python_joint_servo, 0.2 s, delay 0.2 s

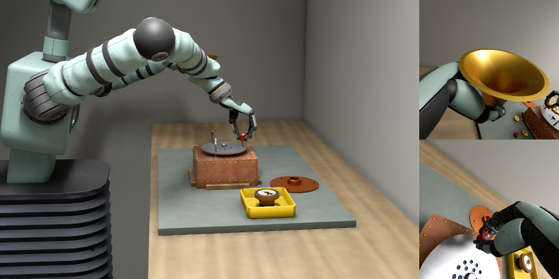R joints 125 53 -108 107 -132 82 -98, 570 -119 976, 4 2 -100, 94 -35 3, 8, tips 12 29 105, 20 49 105, 6 49 105. L joints 17 75 13 106 141 -56 50, 498 303 1078, 0 -95 -31, -100 0 0, 28, tips 13 -19 104, 20 -59 105, 6 -60 105. Torso joints 186. Base. Camera 349 -1661 1363, 8 97 -25, 100 -9 -1
right.servo_j([2.177, 0.933, -1.877, 1.864, -2.297, 1.431, -1.714])
right.gripper.move(0.008)
right.move_thumb(0.012, 0.029, 0.105)
right.move_index(0.020, 0.049, 0.105)
right.move_middle(0.006, 0.049, 0.105)
left.servo_j([0.292, 1.309, 0.234, 1.852, 2.453, -0.985, 0.871])
left.gripper.move(0.028)
left.move_thumb(0.013, -0.019, 0.104)
left.move_index(0.020, -0.059, 0.105)
left.move_middle(0.006, -0.060, 0.105)
torso.move(0.186)
base.move(0.000, 0.000, 0.000)

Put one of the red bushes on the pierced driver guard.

right.servo_j([2.146, 0.927, -1.880, 1.873, -2.325, 1.412, -1.673])
right.gripper.move(0.000)
right.move_thumb(0.014, 0.038, 0.102)
right.move_index(0.019, 0.042, 0.103)
right.move_middle(0.005, 0.045, 0.104)
left.servo_j([0.290, 1.310, 0.236, 1.852, 2.455, -0.986, 0.872])
left.gripper.move(0.013)
left.move_thumb(0.014, -0.032, 0.101)
left.move_index(0.020, -0.053, 0.104)
left.move_middle(0.005, -0.053, 0.103)
